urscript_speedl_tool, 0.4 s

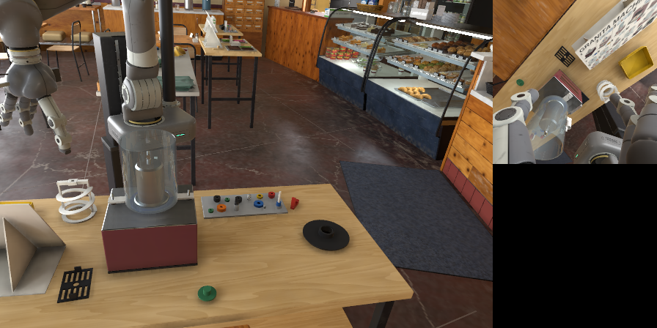R -465 365 786, 2 100 0, -83 1 56, 134, tips 0 -80 176, 30 125 157, 0 77 178, -30 124 157. Base. Camera 787, 3 47 88, 100 -6 0

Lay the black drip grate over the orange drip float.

speedl(in_tool([-0.052, -0.168, 0.207, -0.03, 0.01, 0.49]), a=5)
rq_move(65)
set_thumb([0.000, 0.010, 0.006])
set_index([0.000, -0.007, 0.005])
set_middle([0.000, -0.037, 0.005])
set_ring([0.000, -0.008, 0.005])
set_base([0.000, 0.000, 0.000])
